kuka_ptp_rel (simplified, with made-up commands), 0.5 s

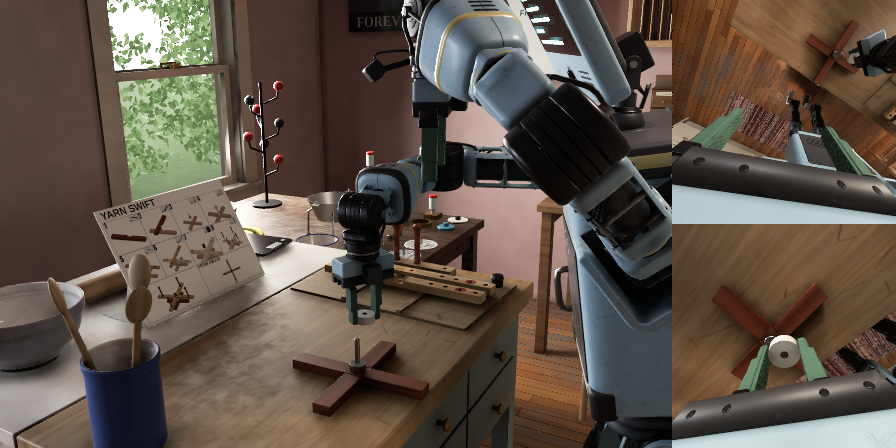R joints 101 4 -98 76 -86 84 -59, 462 37 121, -1 -1 -100, -75 -66 1, 39. L joints 150 53 -96 105 131 -114 60, 307 273 464, 0 0 -100, 0 -100 0, 110. Torso joints 513. Base. Camera 212 1215 645, 24 -93 -27, -97 -24 -3

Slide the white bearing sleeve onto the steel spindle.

R: PTP_REL {A1 -1.56, A2 -6.32, A3 -0.23, A4 -8.90, A5 -0.31, A6 -0.28, A7 -2.46}
R: GRIP(28.7)
